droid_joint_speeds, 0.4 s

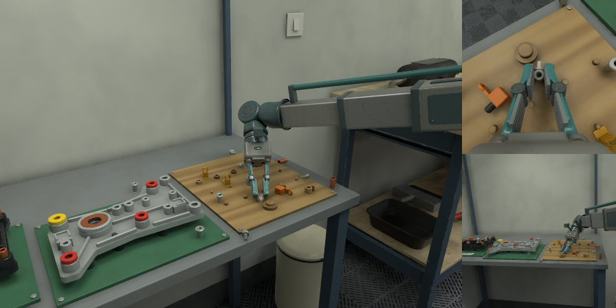R joints 68 78 137 137 42 -109 56, 414 -510 21, 40 67 -62, 86 -51 0, 14. Torso joints 657. Base. Camera 916 139 464, -50 -78 -38, -84 55 -1

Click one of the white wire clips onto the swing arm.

[-0.11, 0.20, -0.008, -0.008, 0.03, 0.22, -0.77, 1.00, 0.000, 0.000, 0.000, 0.000]
